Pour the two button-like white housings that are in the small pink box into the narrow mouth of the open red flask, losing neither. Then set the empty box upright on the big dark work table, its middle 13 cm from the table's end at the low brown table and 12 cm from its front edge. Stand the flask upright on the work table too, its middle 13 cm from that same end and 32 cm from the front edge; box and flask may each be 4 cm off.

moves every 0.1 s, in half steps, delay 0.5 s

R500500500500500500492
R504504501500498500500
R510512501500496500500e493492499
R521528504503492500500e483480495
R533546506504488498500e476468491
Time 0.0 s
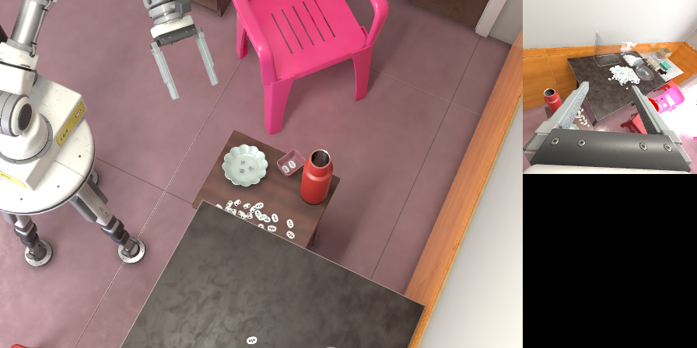C569 R468835425534547418415479452080e380845514

R547566509506482497500e479470491
R561584511507478498500e487476490
R570596511507474498500e492464479
R571600512507472498500e495448465
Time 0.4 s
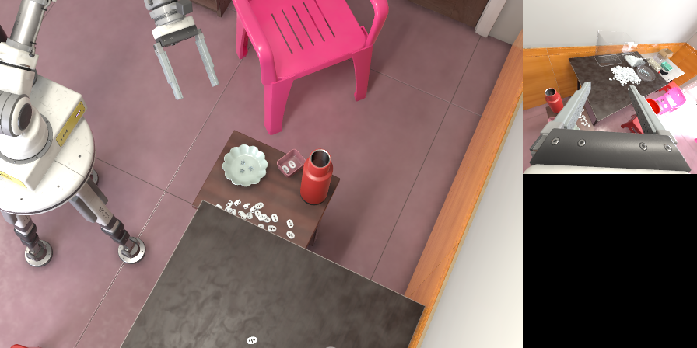C569 R469837426535547419416479451072e380845514

R570602511508468500500e500438453
R570604511508466500500e517440444
R570606508510466501500e529438431
R565606507510464501500e542438415
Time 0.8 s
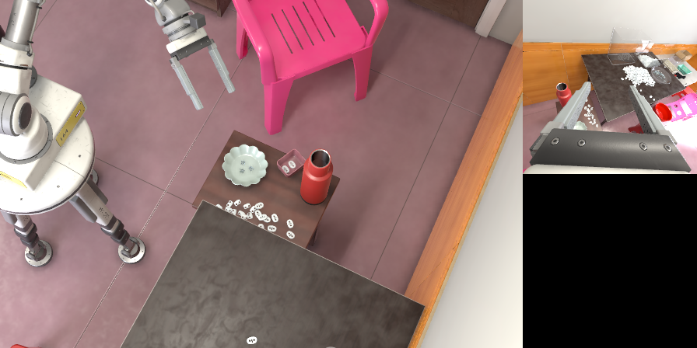C569 R479851427545550426422482440072e376840512

R562608504509462503500e553442404
R557606504509460503500e562452397
R552606503507460504500e572462389
R547604497507458504500e576476385
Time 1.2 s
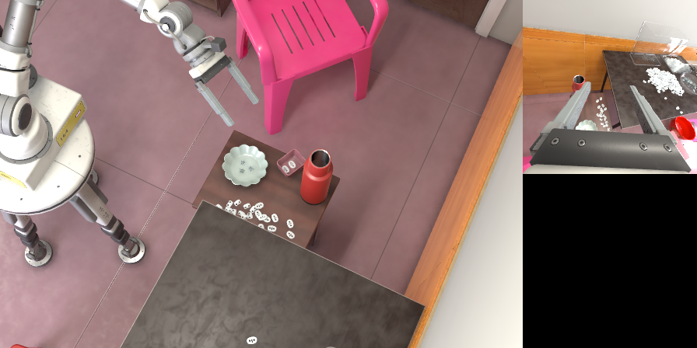C569 R493872430560553440437485424072e377829504

R541602498506458503500e578492389
R537608502507454504500e581510397
R528604499507454504500e577526416
R518594501506456506500e571540440
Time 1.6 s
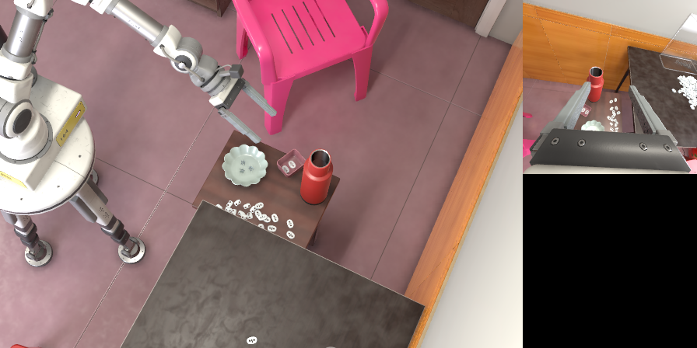C569 R506893431571558460458489410072e388819488

R511592497506456506500e570552459
R504588498506458506500e567564476
R499586501504458504500e565574490
R496582504504458504500e562582498
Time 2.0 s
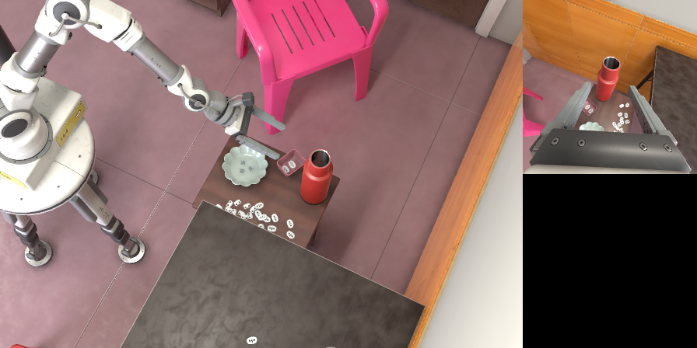C569 R514914431578560483485491402072e403818468

R489576506504458504500e559588501
R486574509503458503500e554592504
R486568512504460501500e547596506
R488566516504462501500e541596500
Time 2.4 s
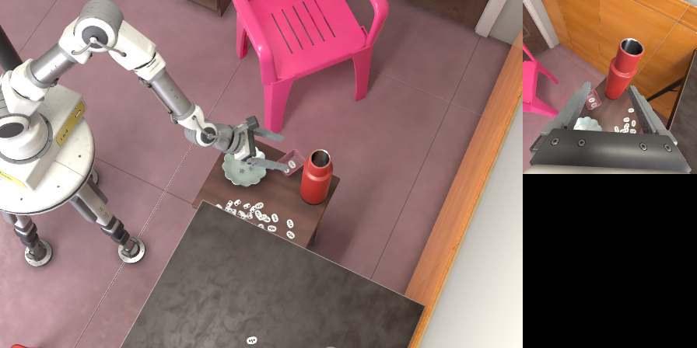C569 R516932431577563508515495401072e417828460

R493564519503468503500
R502562521501474501500
R508556521503482500500
R513548521501490499500
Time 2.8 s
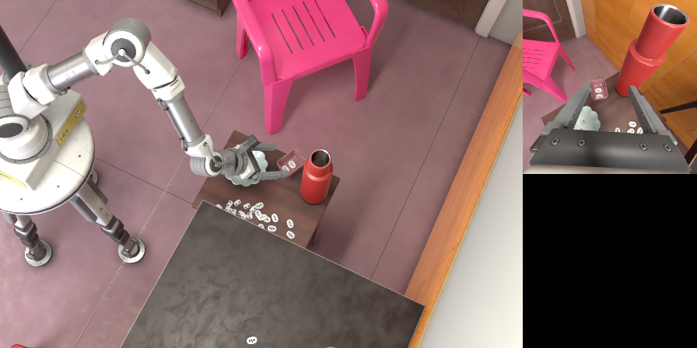C569 R514947433570564531543497410072e429845460

R515534514
R512522511
R507510507500500500500
R503506503
